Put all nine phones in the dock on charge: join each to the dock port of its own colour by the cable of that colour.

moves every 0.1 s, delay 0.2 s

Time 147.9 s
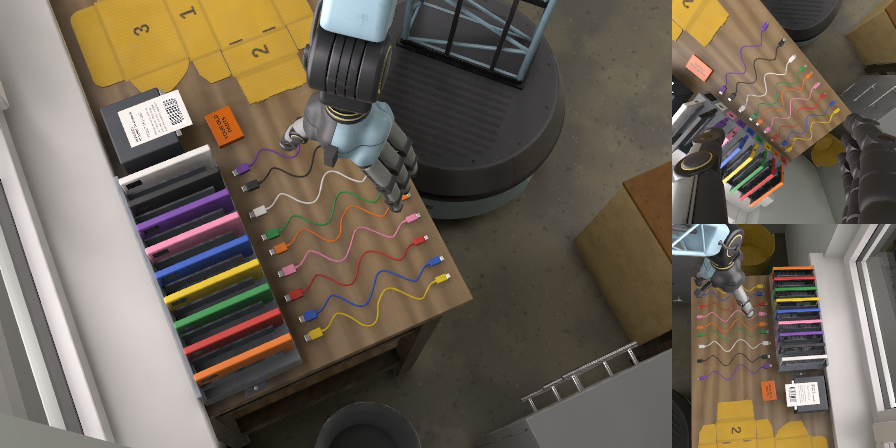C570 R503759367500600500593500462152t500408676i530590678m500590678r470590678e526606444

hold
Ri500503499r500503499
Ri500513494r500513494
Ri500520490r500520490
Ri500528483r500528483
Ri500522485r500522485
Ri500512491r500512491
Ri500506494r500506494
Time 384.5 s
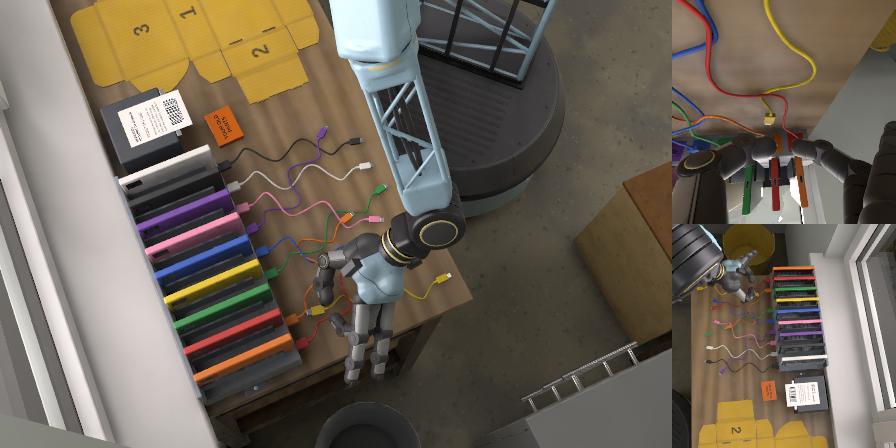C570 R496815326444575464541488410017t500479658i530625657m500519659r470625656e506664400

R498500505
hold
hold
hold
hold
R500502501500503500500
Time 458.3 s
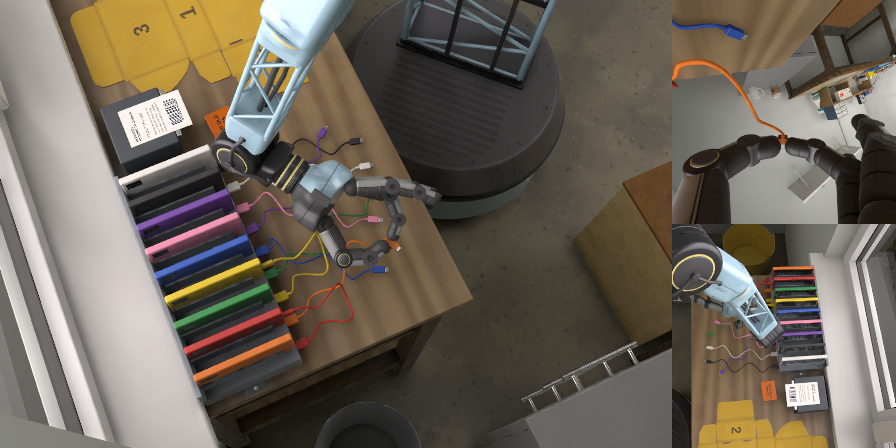C570 R521790346581524446559459570004t500484658i530596676m500511661r470594676e506666399

R484496483507533473500
R484500482506532472500
R483504481506531472500
R483506481506531471500
R482510480505530470500
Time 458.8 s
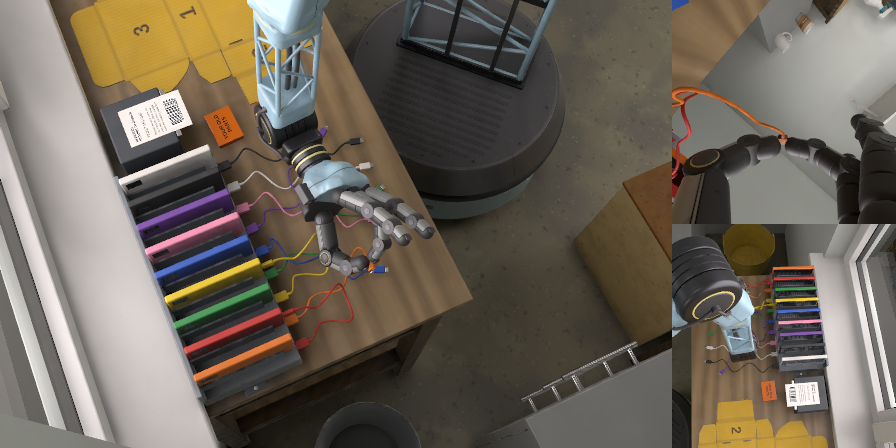C570 R512787336545503411558423526004t500484658i530596676m500511661r470594676e493669407

R481513480504529470500
R480516479503528471500
R480518480502526472500
R480521480501520477500
R478522481500515483500t500516490i500499500m500474483
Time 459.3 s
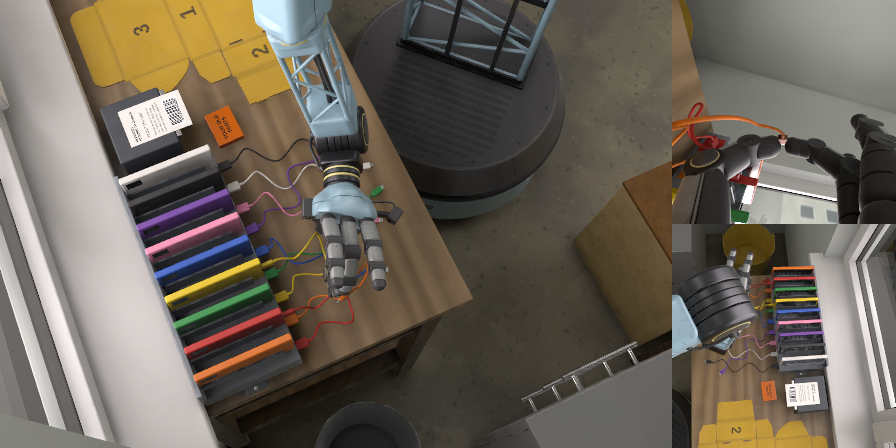C570 R501792325497500400517401500004t500484658i530596676m500511661r470594676e484678411

R479522482500509491500
R482521485
R486516489
R490511494501500500500t500516490i500499500m500476483
R495505497t500512493i500497501m500481488r500498501
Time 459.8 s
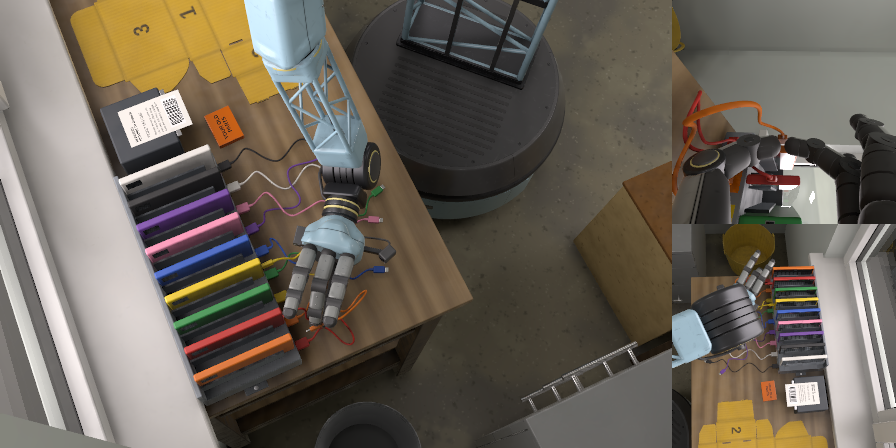C570 R490803317479502402496400499004t500484659i530595676m500511661r470594676e480691411

R497502498t500509495i500497501m500486492r500497502
Ri500499500r500498501
Ri500501500r500501500
hold
hold
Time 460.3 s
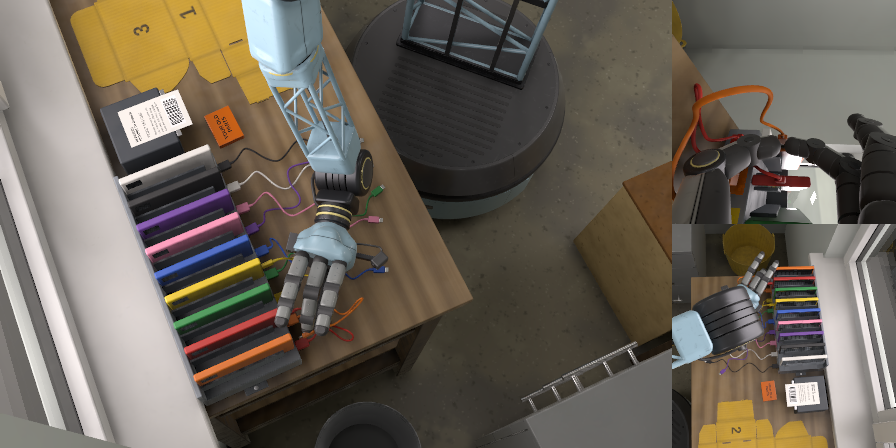C570 R488805315479503402496400498004t500484659i530593677m500511662r470593677e480693411

hold
R499500501t500510494i500501499m500484490
R497499502499500499500t500511494m500483490
hold
R498500500
R499500499m500483489
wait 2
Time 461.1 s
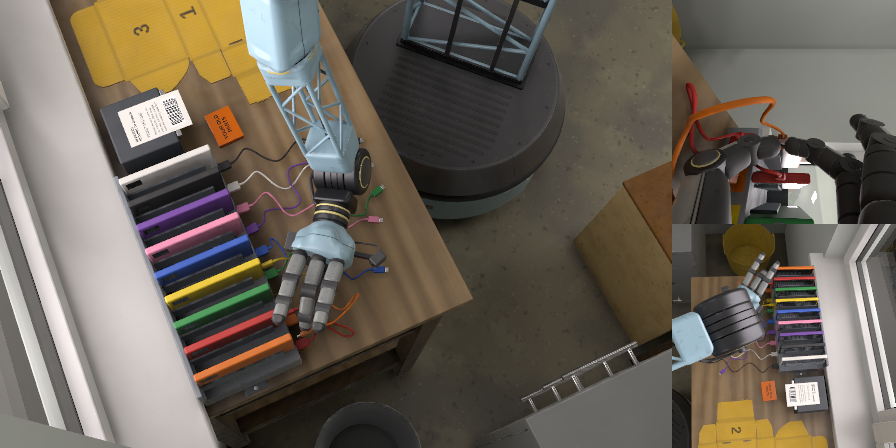C570 R487805315479502402495400499004t500484659i530594676m500511662r470594677e479693412

Rt500512493m500481488
Rt500514492m500478486
Rt500515490m500476483
Rt500517489m500473481
Rt500519487m500471478
Rt500521486m500468476
R499500499
R498500498
R497500498m500468475
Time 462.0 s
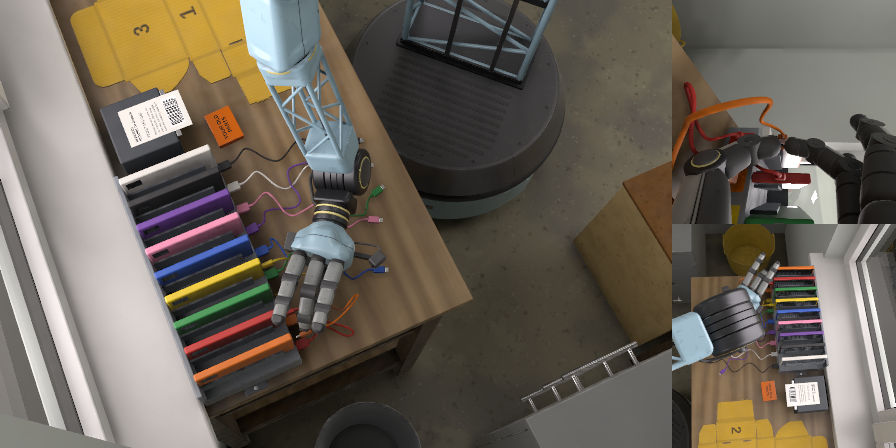C570 R487805315479503402495400498004t500484659i530594676m500511662r470594677e479693412

R497500498
R497499497
R497499497
R497500497
R497500497
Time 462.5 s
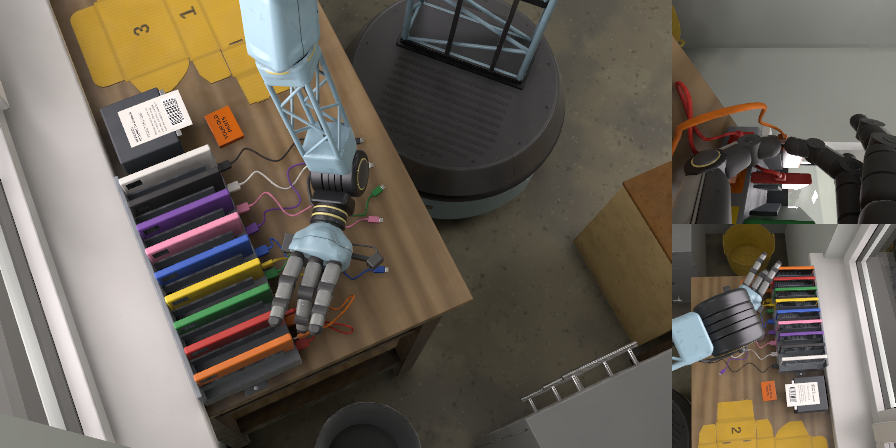C570 R486805315479503402495400498003t500484660i530594676m500511662r470594677e479693412

R497500496
R500500500500500500500
R501500500
hold
hold
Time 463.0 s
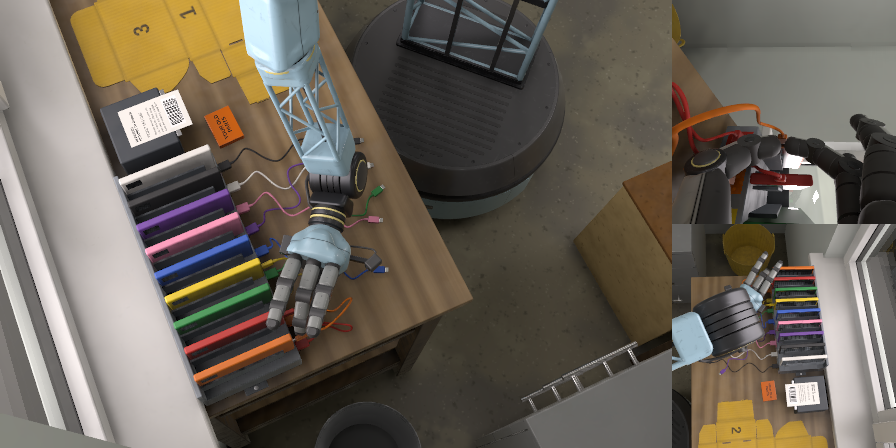C570 R485805314478504402494400498003t500484660i530594676m500511662r470594677e479693412

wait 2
R499499498499500501500
R498499497
R497498497
R496498497
hold
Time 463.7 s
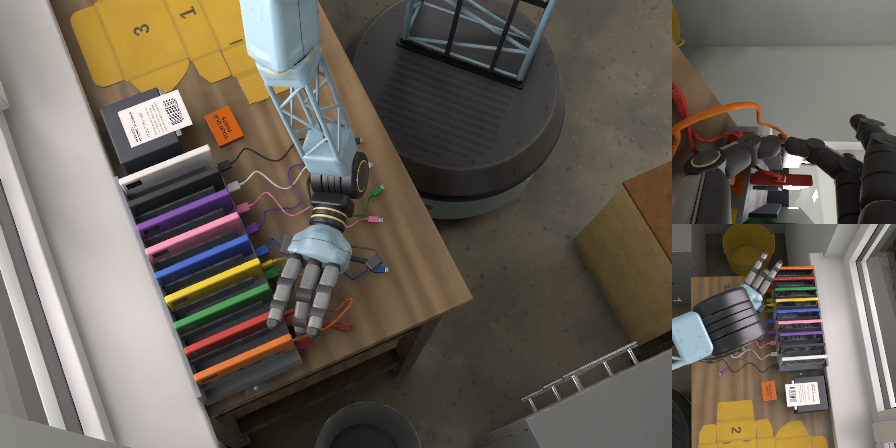C570 R485805314478503403495400498003t500484660i530594676m500511662r470594677e479693411

hold
hold
R495498496
R494498496500499500500
R492498495
R491499495
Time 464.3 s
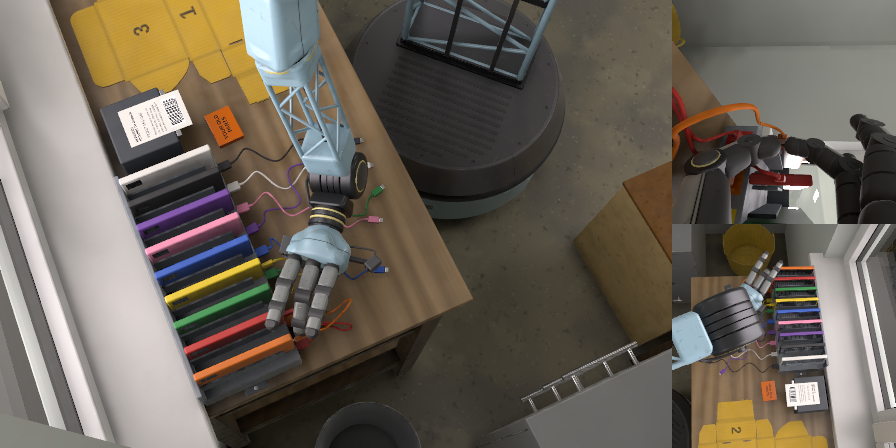C570 R485805314478504402494400497004t500484660i530594676m500511662r470594677e479693412

hold
R493499496499500501500
hold
hold
R493499496
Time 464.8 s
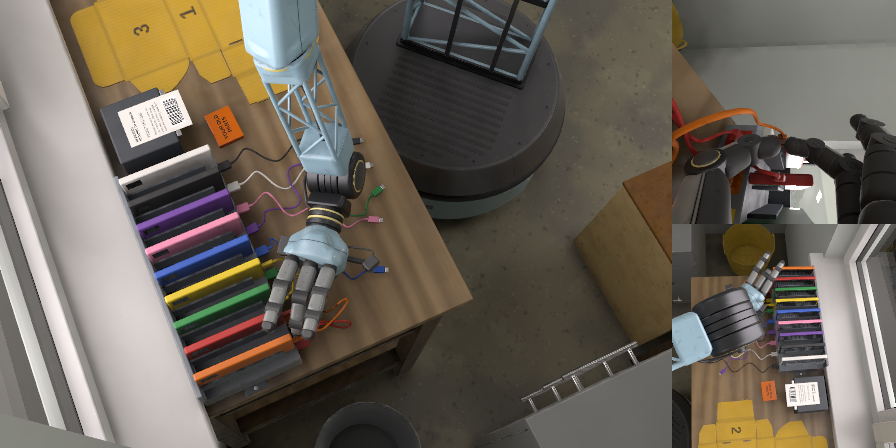C570 R484805313478505403492400496004t500484660i530594676m500511662r470594677e479692412

R492498496
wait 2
R496499497r500501499
R500499498499500502500t500516489i500508496m500476482r500508496
Rt500505495i500520489m500493492r500517491
R500499498499499501500t500497499i500524486m500506498r500526484
Rt500496499i500520486m500508498r500522485
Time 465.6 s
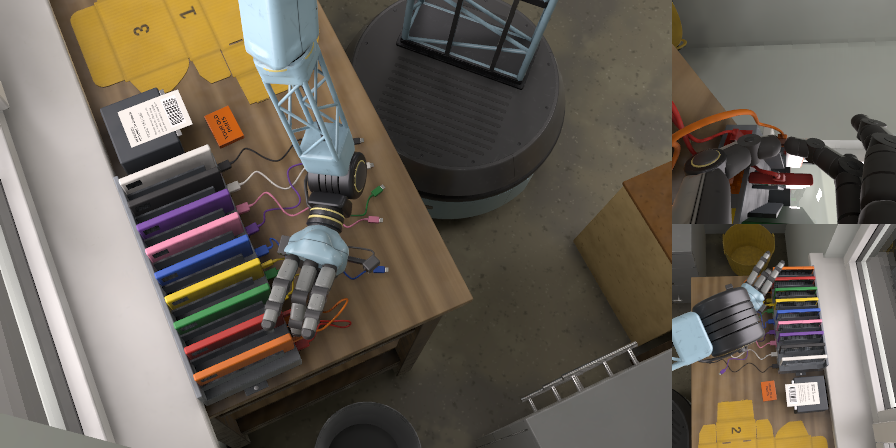C570 R484805314477505403492400496004t500484660i530598674m500510662r470598675e479692412

Rt500495499i500513490m500509500r500515489
R499500498m500505500
Rt500497499m500501500
R499500499t500498500
hold
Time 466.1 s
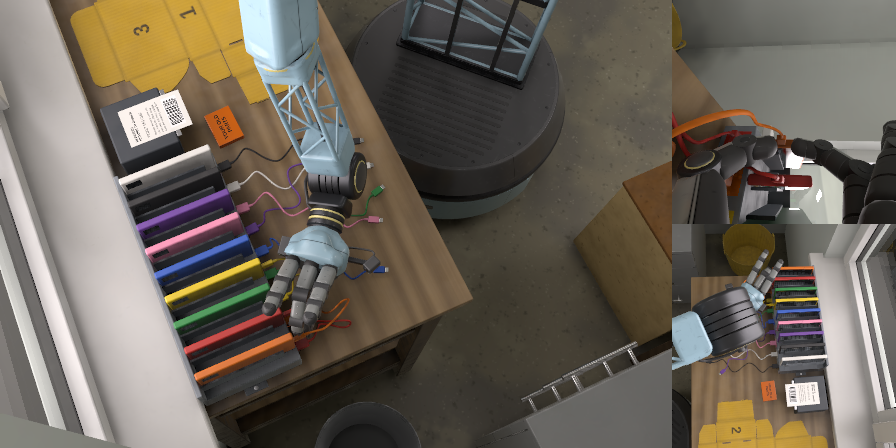C570 R485804313478505403492400496016t500479657i530624657m500519660r470624658e479691412

Rr500502498
R499498501t500500501
R500491504
R503481509500499502500t500501501
R507470516501496504500
R513467521502491508500t500502500
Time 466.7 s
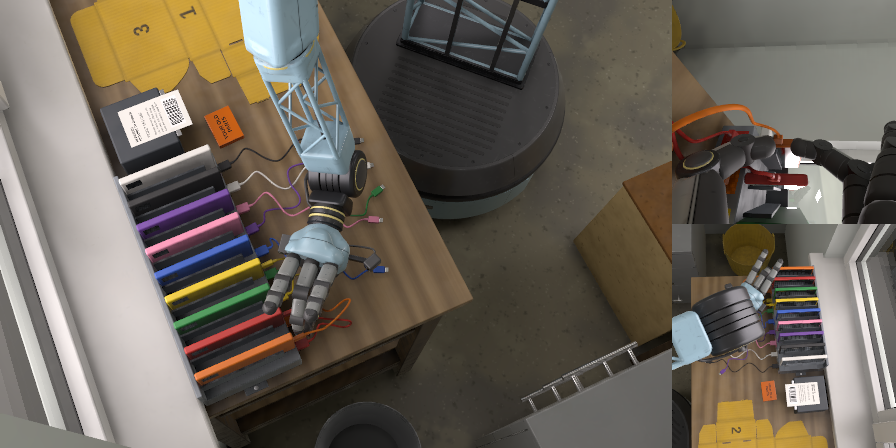C570 R485802314478505403493400497018t500477658i530625657m500518660r470623659e479690412

R517471522503483516500t500502500
R520480521505476524500t500502499
R520486519506472527500
R519490517505471527500
R519493516504470527500
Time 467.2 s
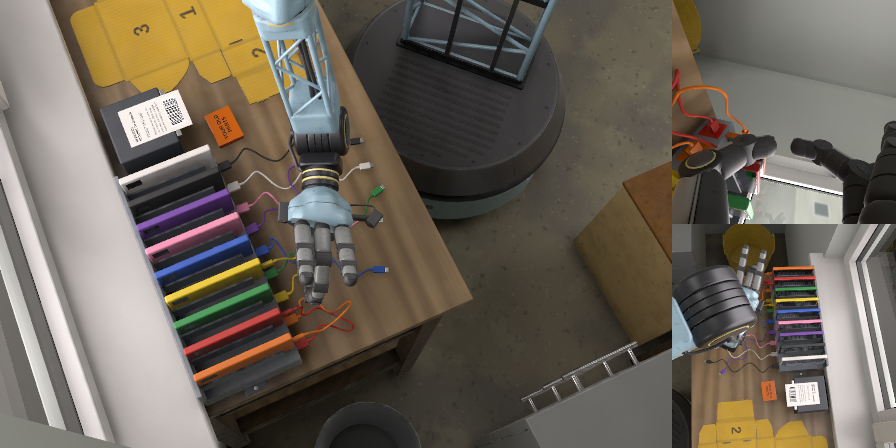C570 R493789324502508400521403492016t500479658i530625657m500518660r470623659e483672415

R518494515504470527500
R517495513503470526500
R517496512503470526500
R516499512502470526500
R516500513501469526500
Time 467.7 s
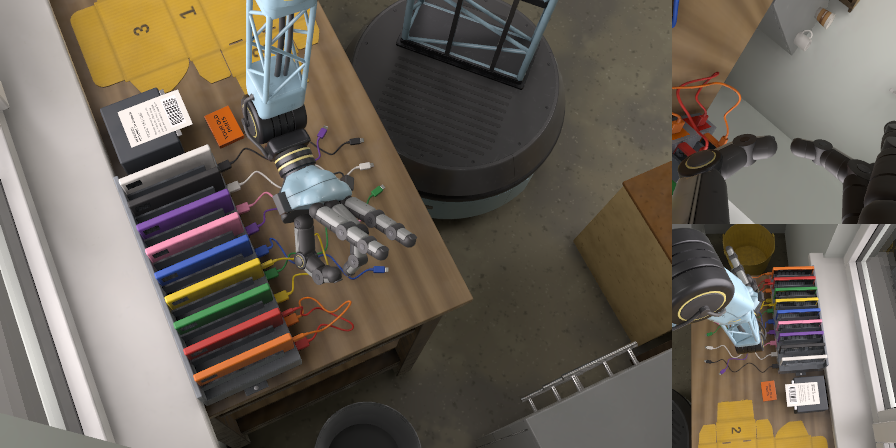C570 R503786332543525413564424509015t500480658i530625657m500518660r470623659e494657412

R515503513501469525500
R514506512501469525500
R513509511501468525500
R512513510501467524500
R511516510501467524500
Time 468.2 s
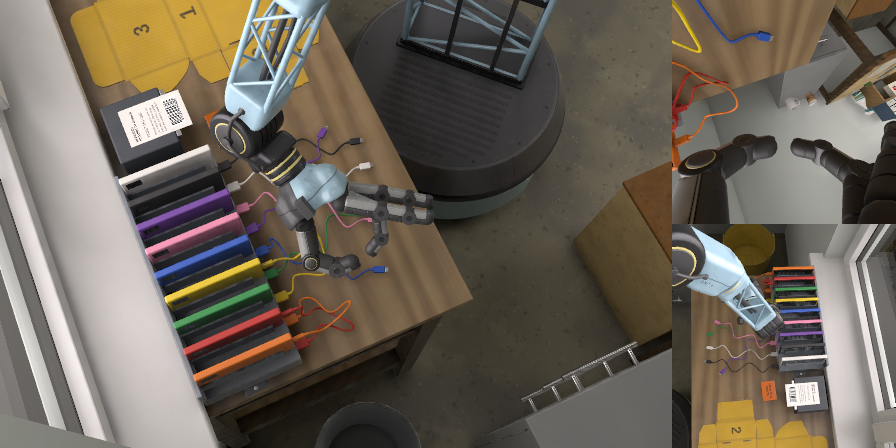C570 R511787340565551443576457548015t500480658i530625657m500518660r470623659e508649407

R509519508501468523500
R508521507501467523500
R506525505501468522500
R506526503501469520500
R505527503502472518500
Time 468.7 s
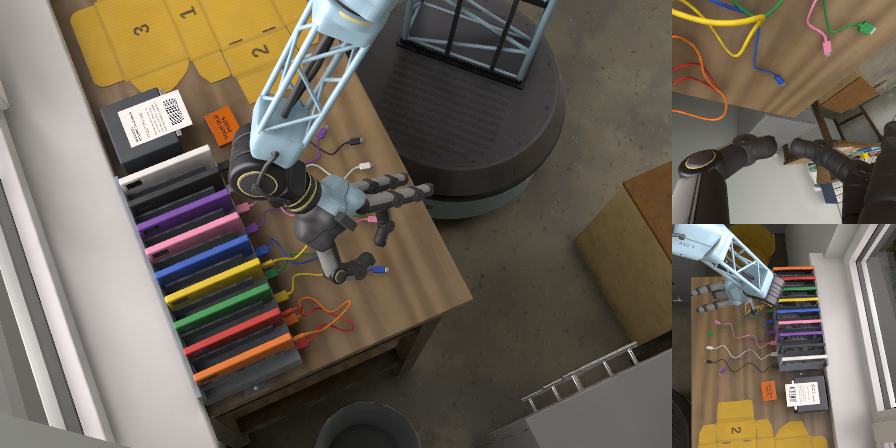C570 R516797345560578481549483586015t500480658i530625657m500518660r470623659e524648399

R504527502502476516500
R503526501501482512500
R502526501501489508500
R501524501501495504500
R501518500
